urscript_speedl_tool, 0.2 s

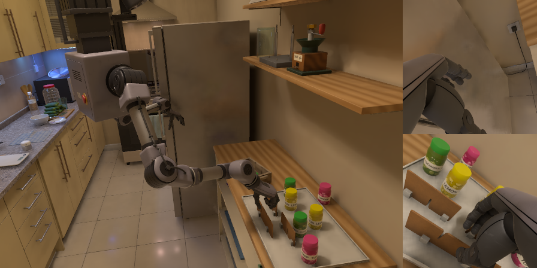R 221 740 967, 0 100 0, 99 0 13, 31, tips 15 24 124, 22 69 125, 5 69 125, -11 40 66, -27 38 60. L -222 693 1861, 0 100 0, -80 0 -60, 96, tips 15 12 123, 26 -105 124, 5 -106 125, -16 -106 122, -40 -102 103. Base. Camera 1699, -2 38 92, 100 6 0

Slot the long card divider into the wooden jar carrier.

speedl(in_tool([0.004, 0.002, 0.086, -0.01, -0.02, 0.00]), a=5) # right
rq_move(194) # right
set_thumb([0.000, 0.011, 0.000]) # right
set_index([0.001, -0.015, 0.000]) # right
set_middle([0.000, -0.018, 0.000]) # right
set_ring([0.000, 0.000, 0.000]) # right
set_little([0.000, 0.000, 0.000]) # right
speedl(in_tool([0.000, 0.000, 0.000, 0.00, 0.00, 0.00]), a=5) # left
rq_move(0) # left
set_thumb([0.000, 0.000, 0.000]) # left
set_index([0.000, 0.000, 0.000]) # left
set_middle([0.000, 0.000, 0.000]) # left
set_ring([0.000, 0.000, 0.000]) # left
set_little([0.000, 0.000, 0.000]) # left
set_base([0.000, 0.000, 0.00])
